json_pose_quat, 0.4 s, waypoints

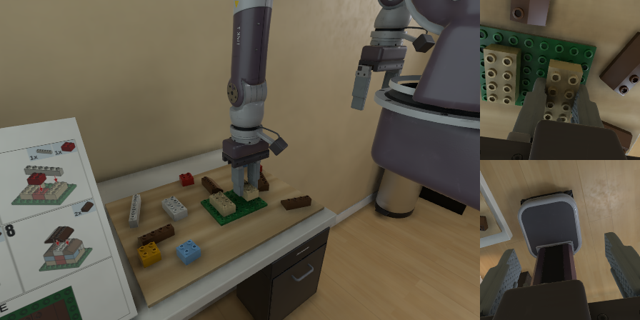R 331 -115 228, 0 0 -100, 0 -100 0, 94. L 396 198 48, -1 0 -100, 7 -100 0, 31. Base. Camera -39 471 379, 77 -45 -45, -51 -86 1
{"right": {"position": [0.331, -0.115, 0.228], "rotation": [0.000, 1.000, 0.000, -0.001], "gripper": 0.094}, "left": {"position": [0.396, 0.198, 0.048], "rotation": [0.002, 0.999, 0.034, -0.003], "gripper": 0.031}, "base": [0.000, 0.000, 0.000]}

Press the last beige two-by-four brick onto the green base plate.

{"right": {"position": [0.330, -0.115, 0.228], "rotation": [0.001, 1.000, 0.000, -0.001]}, "left": {"position": [0.395, 0.198, 0.028], "rotation": [0.002, 0.999, 0.034, -0.002], "gripper": 0.013}}
